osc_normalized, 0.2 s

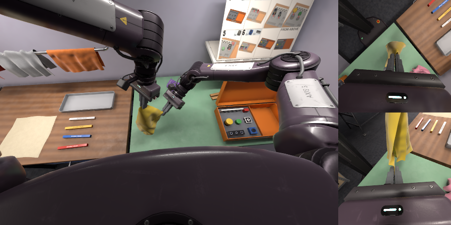R 410 -3 162, -46 66 -59, 83 56 -2, 2. L 378 74 309, -19 23 -96, 74 67 1, 2. Base. Head -6 62. Camera 121 -8 709, 47 -5 -88, -10 -99 0

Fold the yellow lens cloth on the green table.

[-0.005, -0.082, 0.040, -0.100, -0.065, -0.088, 0.99, -0.003, -0.006, -0.013, -0.024, -0.007, 0.136, 0.92, 0.000, 0.000, 0.000, 0.000, 0.000]
